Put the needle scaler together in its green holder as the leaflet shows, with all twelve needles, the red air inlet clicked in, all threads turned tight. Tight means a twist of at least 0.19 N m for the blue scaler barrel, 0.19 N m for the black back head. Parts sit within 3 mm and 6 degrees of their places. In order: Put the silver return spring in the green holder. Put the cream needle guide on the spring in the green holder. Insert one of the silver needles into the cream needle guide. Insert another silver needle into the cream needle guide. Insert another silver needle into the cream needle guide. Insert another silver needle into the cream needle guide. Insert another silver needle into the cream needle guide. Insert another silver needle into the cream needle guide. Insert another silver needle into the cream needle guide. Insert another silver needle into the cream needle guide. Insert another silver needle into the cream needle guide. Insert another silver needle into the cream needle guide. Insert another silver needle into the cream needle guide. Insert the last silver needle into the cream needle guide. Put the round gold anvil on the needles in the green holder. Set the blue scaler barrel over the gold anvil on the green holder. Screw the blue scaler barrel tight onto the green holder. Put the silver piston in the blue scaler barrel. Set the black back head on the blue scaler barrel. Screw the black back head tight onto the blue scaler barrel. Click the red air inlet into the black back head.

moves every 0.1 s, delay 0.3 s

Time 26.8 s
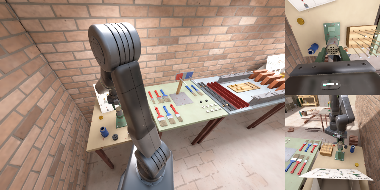C541 R451644369500600500597500526044e481519312

hold
R501499499500500500512
hold
hold
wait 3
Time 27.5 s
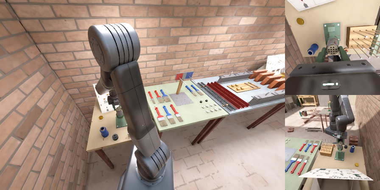C541 R451645369500600500597500526044e481519313

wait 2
R503490499500500500462
R507481498
R517481496
R528487494501500500500
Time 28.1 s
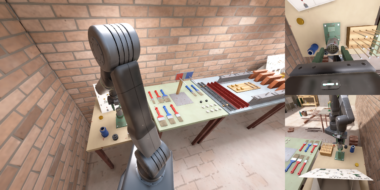C541 R451645369500600500597500526056e481519313

R539496491501501500500
R546504489
R546509489501500499500
R543511490501500499500
